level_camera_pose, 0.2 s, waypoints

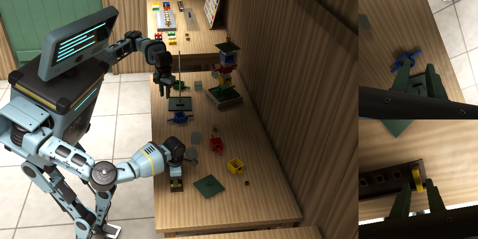R -32 1156 1040, -1 100 0, 8 0 -100, 27. L -86 997 1496, 0 100 -1, -83 0 56, 27. Base. Camera 1968, -1 61 79, 100 1 0
R492789510499600500508500400027 L478749624500600499417500556027 B500500500

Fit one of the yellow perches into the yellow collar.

R492794510499600500507500400027
